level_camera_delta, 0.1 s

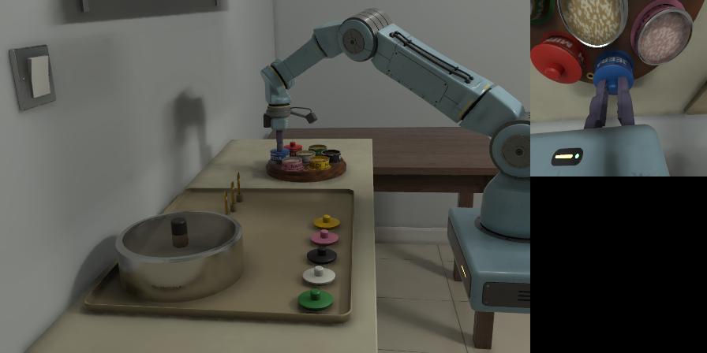R 23 384 1478, -2 100 -1, -7 -1 -100, 15. Base. Camera 457, -2 30 95, 100 5 0

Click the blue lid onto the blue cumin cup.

R500507500500500500485 B500500500
